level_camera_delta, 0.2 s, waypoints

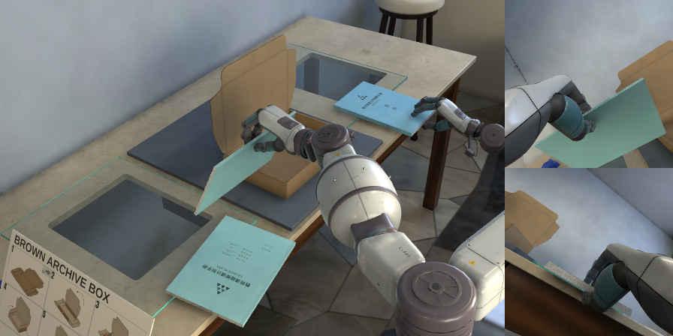R 520 1084 1763, -71 43 56, -34 -90 27, 16, tips 21 36 152, 28 71 154, 5 73 155. L -25 799 1215, -52 73 44, 55 68 -47, 1, tips 20 -43 152, 28 -64 154, 6 -64 154. Base. Camera 1102, -2 59 81, 100 4 0

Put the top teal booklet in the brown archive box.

R501503501497500497484t502523494i501480492m502486493 L512494557501506502499t504475491i501519491m501511494 B501500500
